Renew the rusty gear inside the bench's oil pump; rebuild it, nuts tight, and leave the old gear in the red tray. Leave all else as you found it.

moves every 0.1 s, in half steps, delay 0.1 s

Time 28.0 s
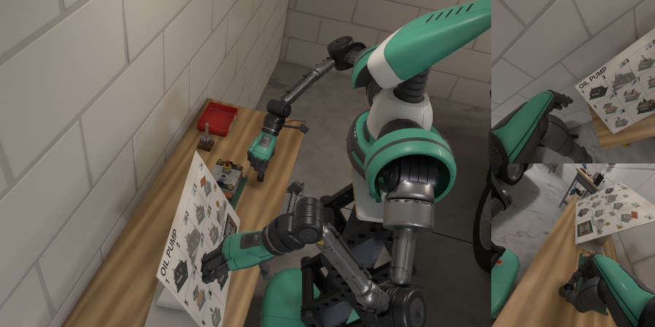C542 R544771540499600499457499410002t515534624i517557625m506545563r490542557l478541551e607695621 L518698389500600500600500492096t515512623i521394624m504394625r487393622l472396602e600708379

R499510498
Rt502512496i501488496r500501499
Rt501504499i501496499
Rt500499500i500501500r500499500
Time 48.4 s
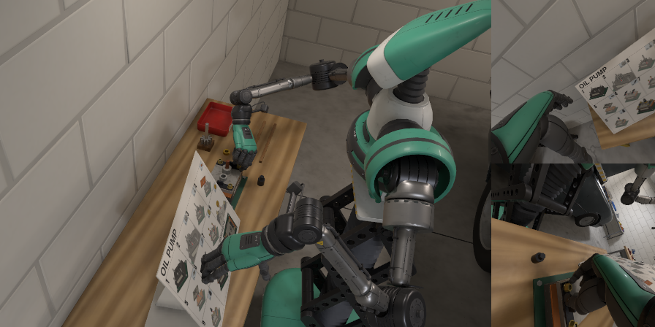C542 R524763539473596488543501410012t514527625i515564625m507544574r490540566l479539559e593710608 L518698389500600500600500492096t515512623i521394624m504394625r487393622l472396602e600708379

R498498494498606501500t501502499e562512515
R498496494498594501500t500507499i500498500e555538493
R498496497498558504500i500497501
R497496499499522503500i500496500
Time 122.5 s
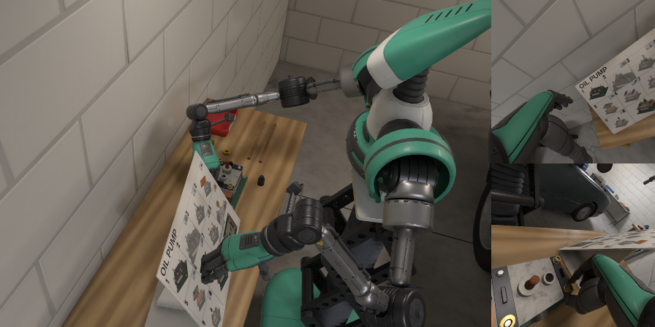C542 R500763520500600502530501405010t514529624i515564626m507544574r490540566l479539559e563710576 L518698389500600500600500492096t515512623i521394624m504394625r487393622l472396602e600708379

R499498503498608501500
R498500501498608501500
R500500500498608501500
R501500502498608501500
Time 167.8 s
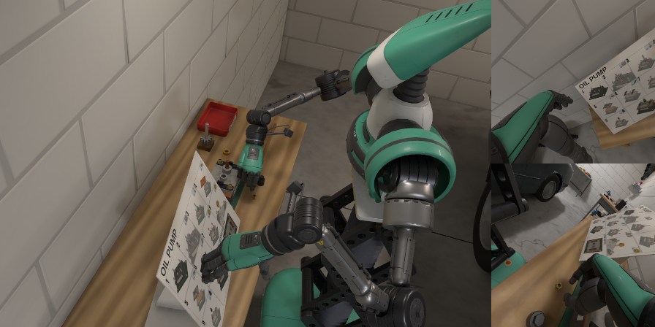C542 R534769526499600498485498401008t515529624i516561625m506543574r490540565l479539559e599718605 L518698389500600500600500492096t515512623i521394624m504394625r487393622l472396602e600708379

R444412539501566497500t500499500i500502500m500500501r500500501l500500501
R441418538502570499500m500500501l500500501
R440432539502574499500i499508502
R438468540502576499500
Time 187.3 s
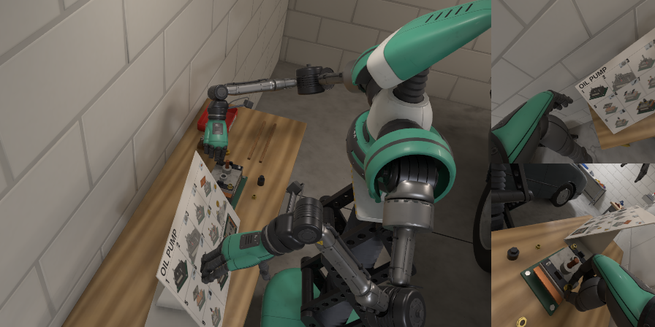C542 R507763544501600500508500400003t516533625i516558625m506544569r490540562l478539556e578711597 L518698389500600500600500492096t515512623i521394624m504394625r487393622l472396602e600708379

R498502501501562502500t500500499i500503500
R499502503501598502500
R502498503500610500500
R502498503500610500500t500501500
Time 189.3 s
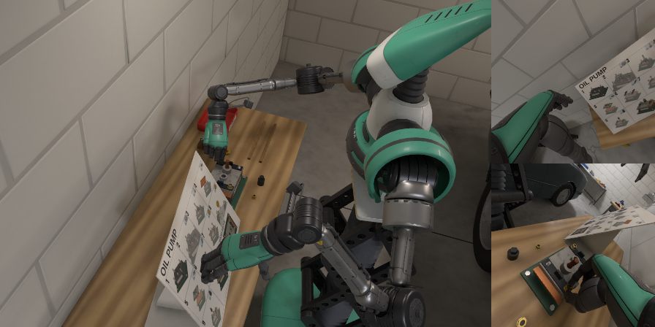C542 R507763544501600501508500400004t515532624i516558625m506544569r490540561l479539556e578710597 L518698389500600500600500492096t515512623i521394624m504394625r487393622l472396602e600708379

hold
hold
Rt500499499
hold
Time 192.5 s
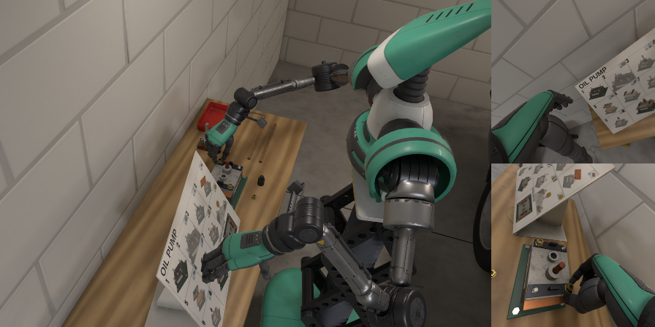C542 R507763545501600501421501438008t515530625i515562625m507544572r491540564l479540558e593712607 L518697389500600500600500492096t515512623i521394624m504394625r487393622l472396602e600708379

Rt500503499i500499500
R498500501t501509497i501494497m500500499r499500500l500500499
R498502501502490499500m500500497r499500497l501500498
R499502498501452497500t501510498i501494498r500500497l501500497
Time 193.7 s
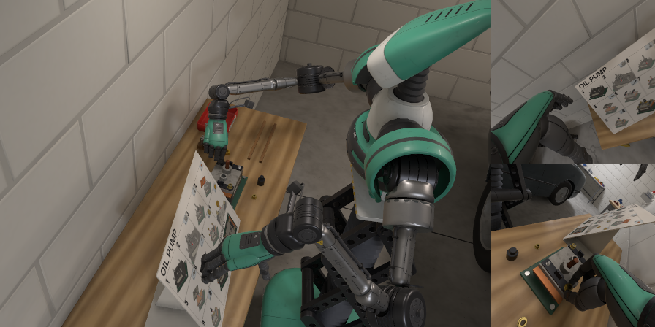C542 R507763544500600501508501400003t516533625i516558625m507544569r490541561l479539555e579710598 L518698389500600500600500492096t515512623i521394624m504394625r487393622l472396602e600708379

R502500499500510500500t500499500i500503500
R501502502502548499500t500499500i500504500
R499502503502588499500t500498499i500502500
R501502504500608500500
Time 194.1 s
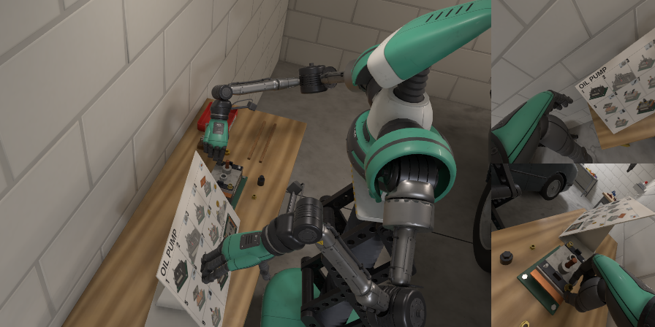C542 R507763544501600502487502401007t516531625i516562625m507544570r490541562l478540556e581711599 L518698389500600500600500492096t515512623i521394624m504394625r487393622l472396602e600708379

R501498502498610501500
R503498501498608501500t500499500i499501500m500500501r500499501l501500501e556522516
R500498500498600501500t499502500i499500500m499500504r500499504l501499503
R498498501499566503500t500504501i500498501
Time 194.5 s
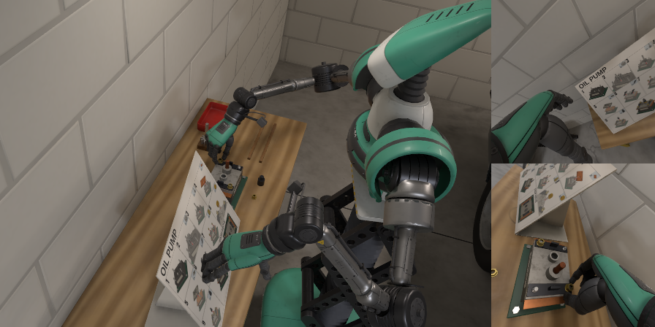C542 R508763544501600501422501437008t515529624i516562625m507544571r490541563l479539557e593712607 L518698389500600500600500492096t515512623i521394624m504394625r487393622l472396602e600708379

Rl500500502
Rt500505500i500496500m500500501
R500502500500492500500t500504499i500498499
R500502500502456499500t501508497i501495498m500500498r500500498l500500499
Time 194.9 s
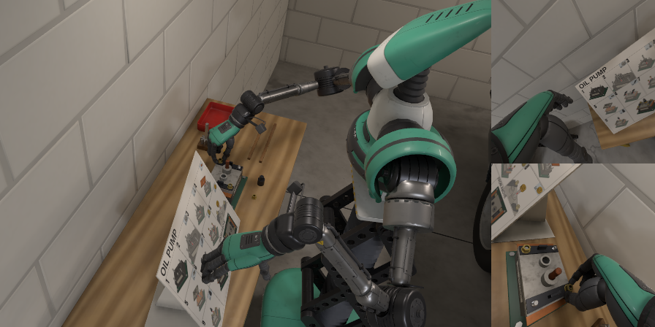C542 R507762545500600501412500453004t515532625i516559625m506544574r490540566l479539559e596715606 L518698389500600500600500492096t515512623i521394624m504394625r487393622l472396602e600708379

R499502498502418499500m500500497r500500497l500500498e473484499
R499500498500396500500t500508498i501493498
R498500497497390499500m500500497r500501498l500501498
R499500498499388498500r500501498
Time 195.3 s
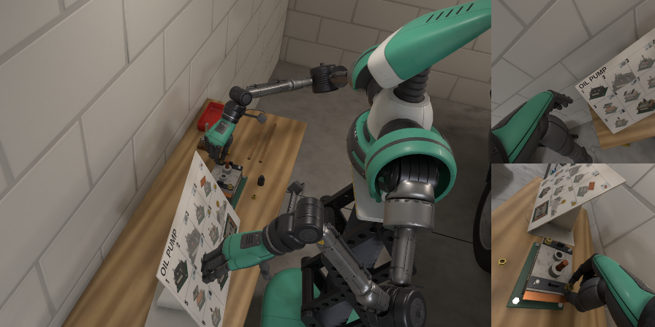C542 R507763544500600501450501413002t516534624i516558625m506544571r490540563l479539557e592713605 L518698389500600500600500492096t515512623i521394624m504394625r487393622l472396602e600708379

R501500497500394500500t500506498i501495499m500500499
R501500497500430500500t500502499i500499499m500500501r500499500l500499500
R501500497499470498500t500499500i500501500r500499501l500499501
Rt500499500i500502500
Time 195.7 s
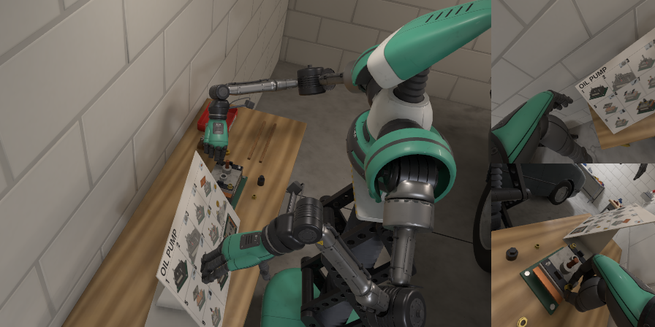C542 R507763544500600501507501400003t516533624i516558625m506544571r490540562l478539557e579711597 L518698389500600500600500492096t515512623i521394624m504394625r487393622l472396602e600708379

R502500499500498500500t500499500i500503500
Rt500499500
R500500500t499499500
hold
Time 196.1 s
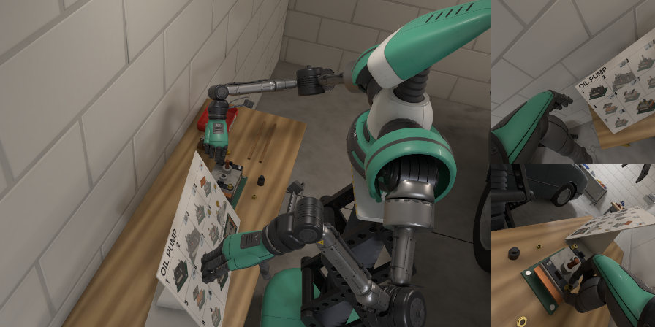C542 R507763544500600501509501400007t516531625i516561625m506544571r490540563l478539557e578711597 L518698389500600500600500492096t515512623i521394624m504394625r487393622l472396602e600708379

hold
R501500502500546500500
R499500503500590500500
R501500504500612500500
R501498502500612500500e566510536
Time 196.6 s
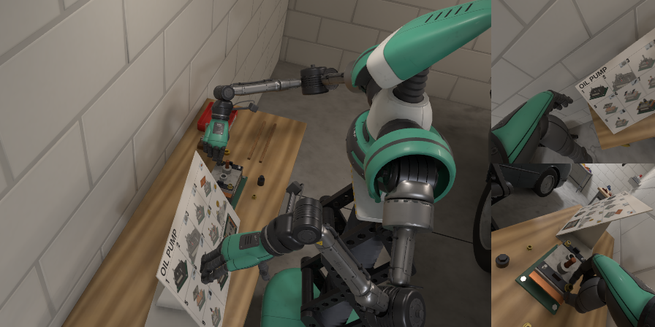C542 R507763544501600501479502402007t516530625i516561625m506544571r490540563l478539557e584712601 L518698389500600500600500492096t515512623i521394624m504394625r487393622l472396602e600708379

R502500499498614501500m500500501r500500501l500500501e565540505
R500498500498612501500t499504500i499501501m500500503r500500503l501500502e555556481
R499498503499576503500t499505500i499499501
R499498503501534502500i500498501
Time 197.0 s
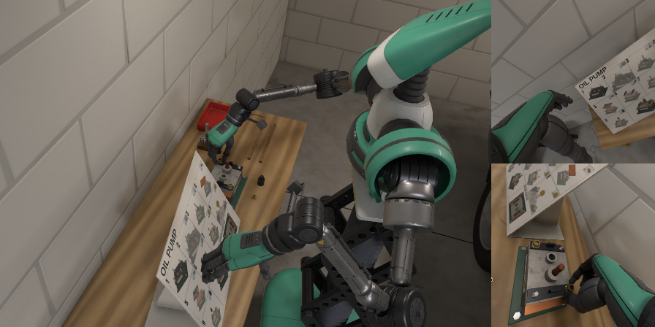C542 R507763544501600500416501445007t515531625i516562625m506544572r490540564l478539558e597719603 L518698389500600500600500492096t515512623i521394624m504394625r487393622l472396602e600708379

R498500501t500504499i500499500
R498500501500494500500t501509497i501494498m500500499r500500499l500500499
R499500498500458500500t501509497m500500497r500500498l500500498
R499500498500420500500t501510497i501494498r500500497
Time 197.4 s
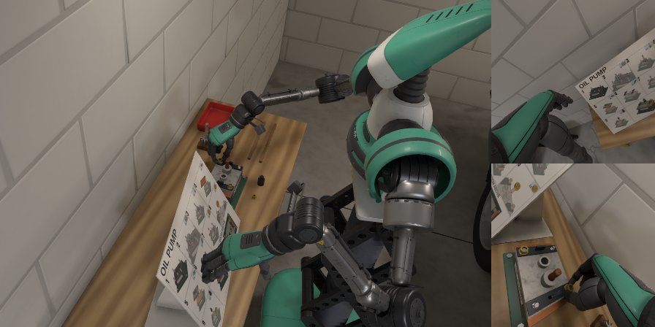C542 R507763545501600500410501457003t515533625i516560625m506544574r490540566l479539559e598721602 L518698389500600500600500492096t515512623i521394624m504394625r487393622l472396602e600708379

R499500498500396500500t501509498i501492498m500500497l500500498
R499500498500390500500t501510497i501492497m500500497r500500497l500501498
R499500496500388500500t501512496i502491497m500500497l500501498
R499500496497392499500t500510497i501493498
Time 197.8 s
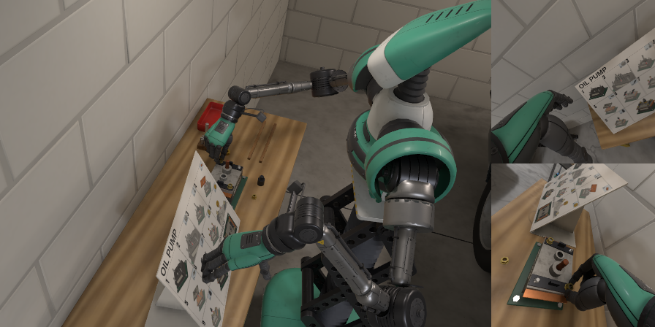C542 R507763545501600502453502412001t516535624i516559625m506544570r490540563l479539556e590715603 L518697389500600500600500492096t515512623i521394624m504394625r487393622l472396602e600708379

R499500496497424499500t500504499i500497499m500500501r500500501l500499500
R501500497499466498500t500499500i500501500m500500502l500499501
R501500497502492499500i500502500
R502500499500502500500t500499499i500503500
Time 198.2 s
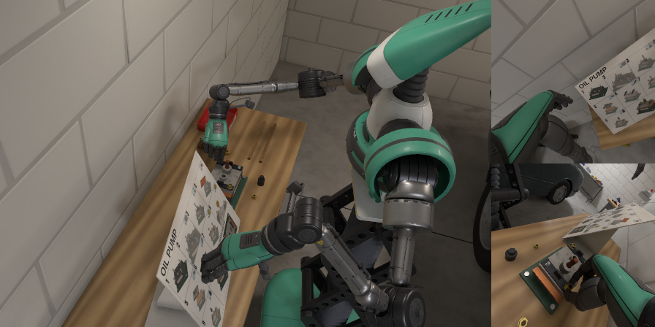C542 R507763544500600500504500400003t516533625i516559625m506544570r490540562l479539556e580714596 L518698389500600500600500492096t515512623i521394624m504394625r487393622l472396602e600708379

R500502500500538500500t500499499i499503500
R499502503500582500500t500499499
R502500503500608500500t500499500
R504498502500612500500
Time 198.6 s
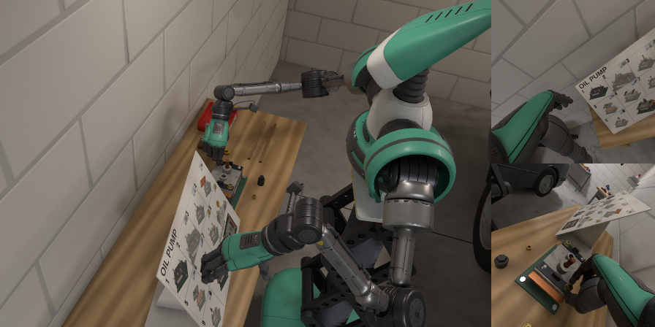C542 R507763544501600501478501402007t516531624i515562625m506544571r490540563l478539556e585715600 L518698389500600500600500492096t515512623i521394624m504394625r487393622l472396602e600708379

R501498502500610500500e554516517
R500500500498606501500t499501500m500499504r500500504l500500503
R498498501499572503500t499504500i500497500
hold
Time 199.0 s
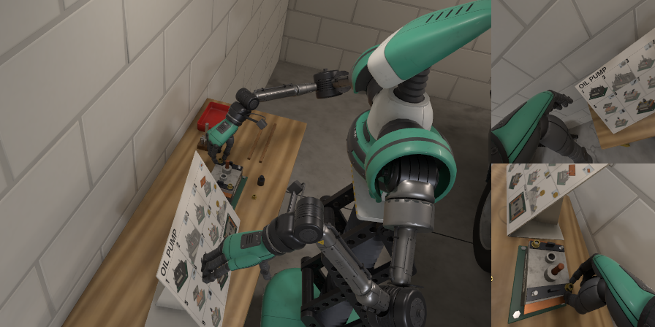C542 R507763545501600501417501445007t515531624i515562625m506544571r490540563l478539557e596718604 L518698389500600500600500492096t515512623i521394624m504394625r487393622l472396602e600708379

R498500501t500499500
R500502500500494500500t500501500i500501500
R499502498500460500500t501508498i501496499m500500499r500500499l501500499
R499500498502420499500m500500497r500500497l501501498
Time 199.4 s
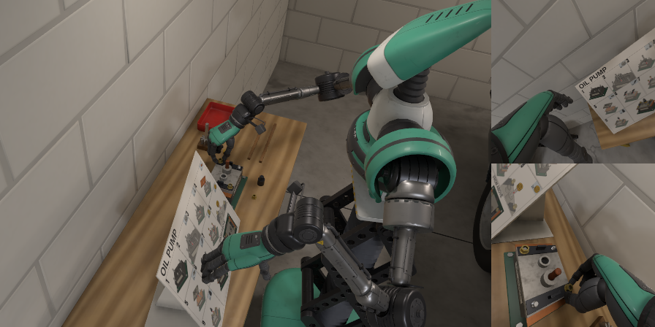C542 R507763545500600500411500455005t515531624i516560625m506543574r490540566l478539559e598719603 L518698389500600500600500492096t515512623i521394624m504394625r487393622l472396602e600708379

R499500498500396500500l501500497
R499500498500388500500t500508498i501494498m500500497r500500497
R501500497499386498500t500509498i501493498m500500497r500500497l500500498
R499500496499390498500t500508498
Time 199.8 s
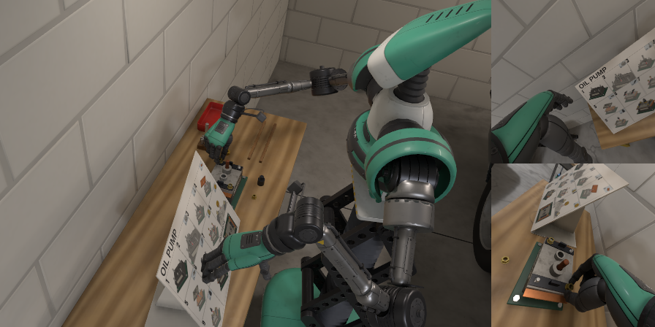C542 R507763545500600502455502411003t516534624i516559625m507543571r490540563l479539557e590715603 L518698389500600500600500492096t515512623i521394624m504394625r487393622l472396602e600708379

R501498497497424499500t500503499i500498499m500500501r500500501
Rt500499500i500501500l500500501
R502500499500492500500t500499500i500502500
R502500499500502500500t500498499i500503500
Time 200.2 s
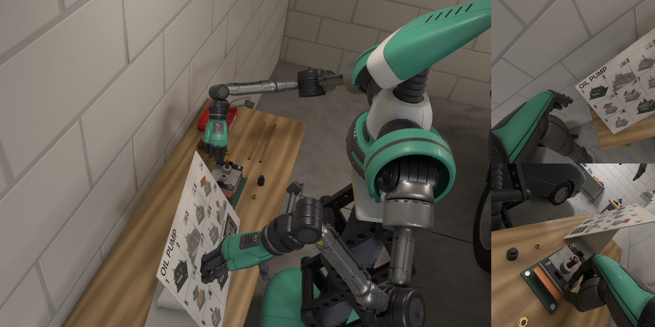C542 R507763544500600501506501400004t516533625i516559625m507543571r491540563l479540556e579713596 L518698389500600500600500492096t515512623i521394624m504394625r487393622l472396602e600708379

R500500500500538500500
R498502501500582500500i500501500
R499500503500606500500
R502498503500610500500
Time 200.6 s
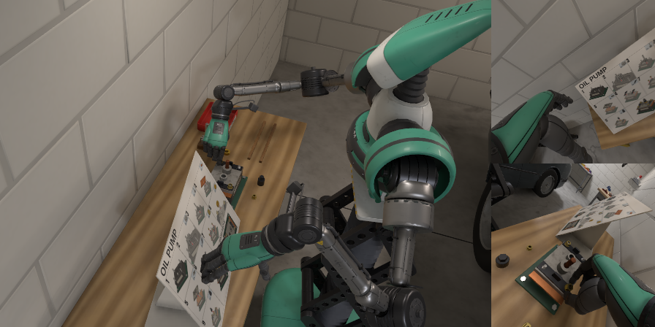C542 R507763544501600501480501402007t516531624i516562625m507544572r491540563l479540556e585714600 L518698389500600500600500492096t515512623i521394624m504394625r487393622l472396602e600708379

R502498503500612500500t500500501
R501498502498606501500t499500501i499501501m500500503r499500503l500499503e543522503
R499498498499572503500t499503501i499503501
Rt499505500
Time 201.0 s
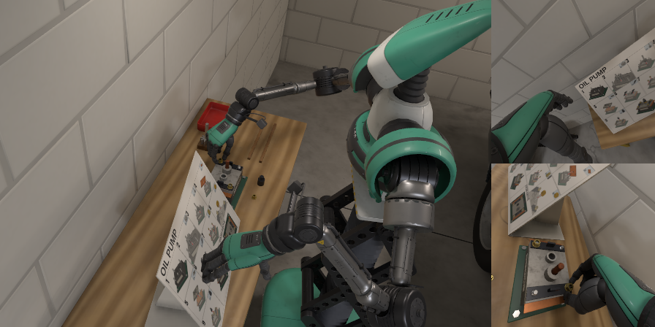C542 R507763545501600501418501443007t516530624i516562625m507543572r490540564l479539557e596716605 L518697389500600500600500492096t515512623i521394624m504394625r487393622l472396602e600708379

Rt500503499i500498499
R499500503500494500500t501508497i501490497m500500498r500501498l500501499
R500500500500460500500t501515495i502484495m500500497r500500497l501501497
R499500498500420500500t502520493i503482494m500500497
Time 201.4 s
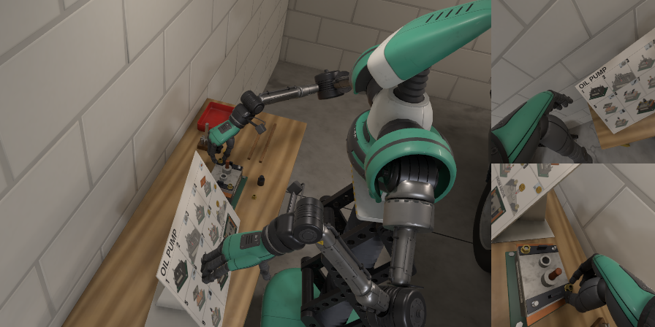C542 R507762545500600501411501454005t515532624i516560624m507544574r490540566l478539559e597718604 L518698389500600500600500492096t515512623i521394624m504394625r487393622l472396602e600708379

R498500497500396500500m500500497r500500497l501501497
R499500498500390500500m500500497r500500497
R501500497499388498500m500500497l500500498
R501500497499392498500t501515495i502488496r500500498l500500498
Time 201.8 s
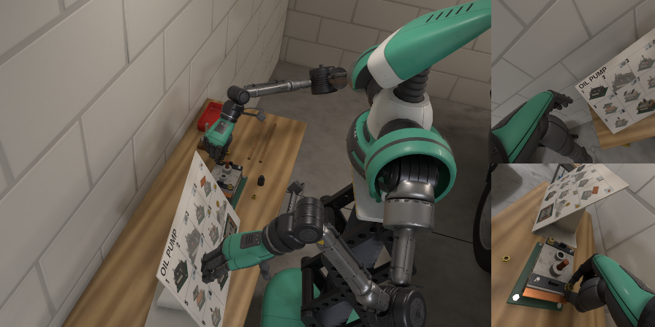C542 R507763544500600501456501410001t515534624i516557624m507544570r490540562l479540556e589714604 L518698389500600500600500492096t515512623i521394624m504394625r487393622l472396602e600708379

R501500497499426498500t501505498i501495498m500500501r500501500l501500500
R501500497500466500500t500499500i500501500r500500501l500500501
R502500499t500499500r500500502
R503500501500498500500t500499500i500502500l500500501
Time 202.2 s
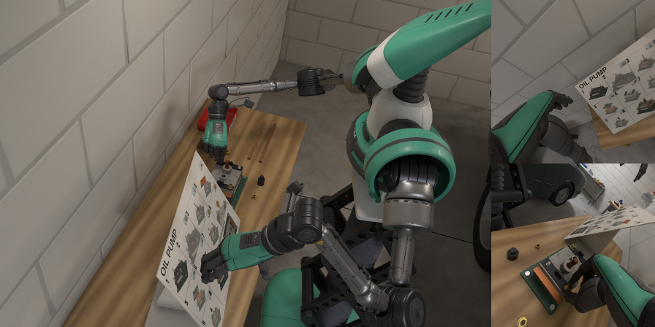C542 R507763544500600500508500400003t516533624i516558624m507544570r490540561l479540555e579712596 L518698389500600500600500492096t515512623i521394624m504394625r487393622l472396602e600708379

hold
hold
hold
hold
R498500501502546499500t500501500
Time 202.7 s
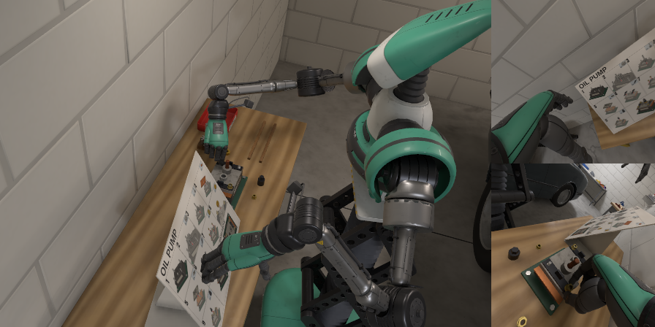C542 R507763544500600500508500400005t516531624i516559624m507544570r490540562l479540556e579712596 L518698389500600500600500492096t515512623i521394624m504394625r487393622l472396602e600708379

R498500501502592499500
R502500503500616500500t499501499
R501498502499616503500e572516534
R501500502499614503500e561532510
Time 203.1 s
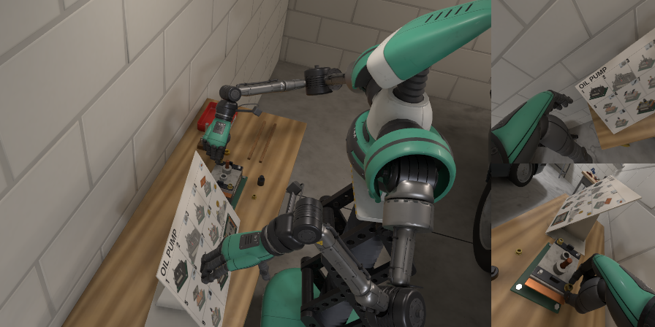C542 R507763544501600502459502409005t515531624i516560624m507544570r490540562l479540556e588714603 L518698389500600500600500492096t515512623i521394624m504394625r487393622l472396602e600708379

R501500502498612501500t500498501i499504501m499500504r500500504l500499504
R500498500498580501500t501505499i500497499m499500503r500500503l500499503
Rt501509498i501493498m499500500r500501500l501500500
R498498501t501511497i501491497m500500497r500500497
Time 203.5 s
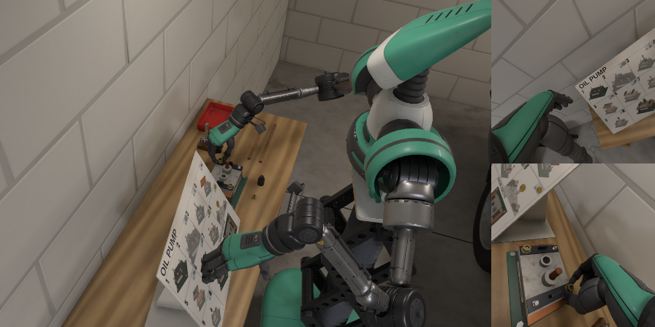C542 R507763544501600500409501458006t515531624i516562625m506544573r490540565l479539559e598720603 L518698389500600500600500492096t515512623i521394624m504394625r487393622l472396602e600708379

R498500501501496502500t501509498r500500497l501500497
R499500498502464499500t501510497i501494498m501500497r500500497l500500498
R499500498502424499500t501511497i501493498m500500497r500500497l500500498
R499500498500398500500t501512496i501491497m500500497l500501498
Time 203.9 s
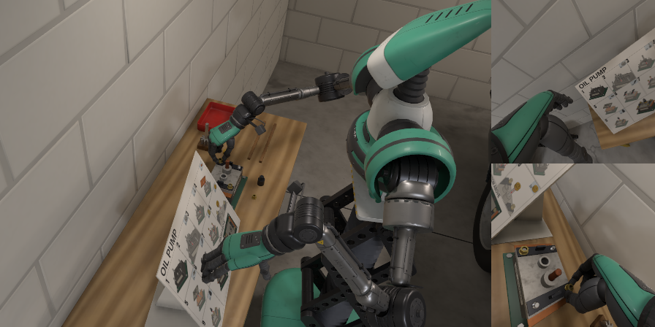C542 R507762544501600501412501453002t515534623i516558624m506544570r490540562l479539556e597719604 L518697389500600500600500492096t515512623i521394624m504394625r487393622l472396602e600708379

R497500499498390501500t501513496i502490497m500500497r500501498
R498500497499388498500t501514495i502488496m500500497r500501498l500501498
R499500496499390498500t501512496i502490496
R501498497497422499500t500505499i500496499m500500501r500499500l501500500
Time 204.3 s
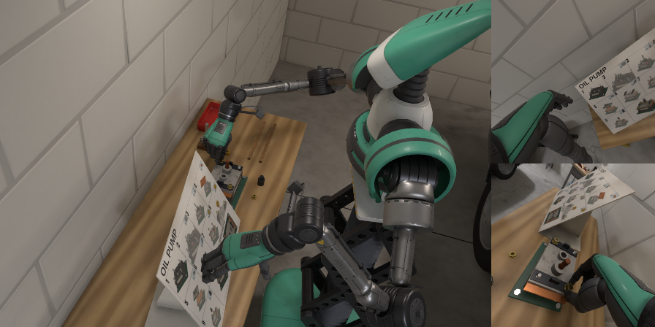C542 R507763544500600502467502406001t516534623i517557624m506544566r490541559l479541553e587714602 L518698389500600500600500492096t515512623i521394624m504394625r487393622l472396602e600708379

R501500497497462499500t499500500i500501500r500499501l500499501
R502500499500490500500t499500500
R502500499502500499500i500501500l500500501
R500500500502536499500
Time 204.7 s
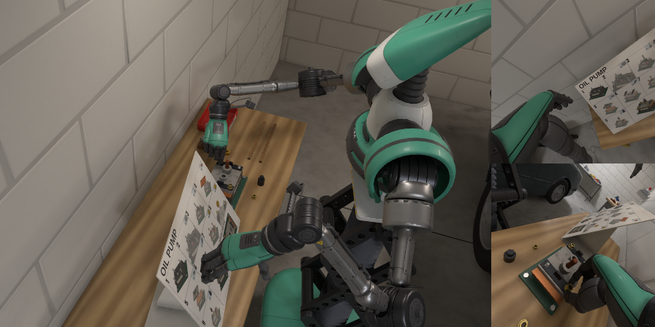C542 R507763544500600500502500400004t516532624i516558624m506544567r490540560l479540554e580713597 L518698389500600500600500492096t515512623i521394624m504394625r487393622l472396602e600708379

R498502501502578499500
R501502504500606500500t500502499i500499500
R502500503498610501500
R504500502498610501500t501502499e557516518
